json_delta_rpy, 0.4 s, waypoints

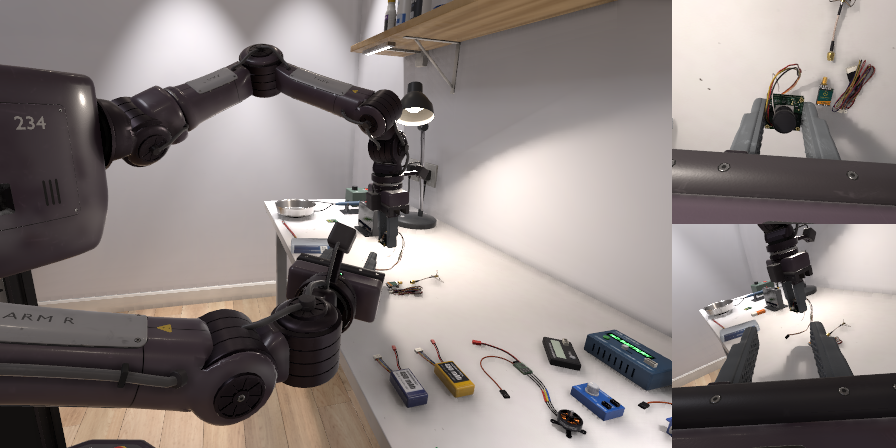R 517 244 912, -23 97 4, 97 23 -11, 46. L 464 548 842, 5 9 -99, 73 -68 -2, 31. Camera 728 -224 1114, -44 85 -29, 88 47 4

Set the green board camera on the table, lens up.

{"right": {"position": {"x": -0.3, "y": 0.1, "z": -0.7}, "rotation": {"roll": -0.3, "pitch": 0.3, "yaw": -0.1}}, "left": {"position": {"x": -0.3, "y": 0.2, "z": -52.0}, "rotation": {"roll": 0.0, "pitch": -0.1, "yaw": -0.1}, "grip": 0.21}}
